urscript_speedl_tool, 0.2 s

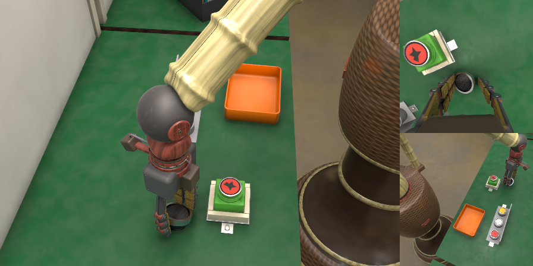R -56 706 408, -1 100 0, -48 -1 -88, 63. Camera 738, -1 76 65, 100 1 0

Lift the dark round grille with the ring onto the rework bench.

speedl(in_tool([0.002, -0.001, -0.003, 0.00, 0.00, 0.00]), a=5)
rq_move(133)
